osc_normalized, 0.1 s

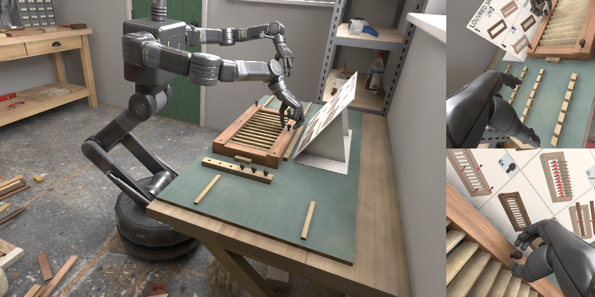R 638 -129 867, -1 -17 -99, 100 -6 0, 30, tips 15 24 124, 24 69 125, 7 70 125, -10 40 66, -21 38 59. L 547 340 963, 0 -1 -100, -66 75 0, 96, tips 15 12 123, 24 -106 124, 6 -106 125, -10 -40 66, -22 -39 60. Base. Camera 642 -1271 1333, -20 86 -47, 97 26 5

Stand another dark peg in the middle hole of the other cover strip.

[-0.021, -0.053, 0.059, -0.001, 0.001, -0.042, 0.39, 0.000, 0.000, 0.000, 0.000, 0.000, 0.000, 0.000, 0.000, 0.000, 0.000, 0.000, 0.000, 0.000, 0.000, 0.000, 0.000, 0.000, 0.000, 0.000, 0.000, 0.000, -1.00, 0.000, 0.000, 0.000, 0.000, 0.000, 0.000, 0.000, 0.000, 0.000, 0.000, 0.000, 0.000, 0.000, 0.000, 0.000, 0.000, 0.000, 0.000]
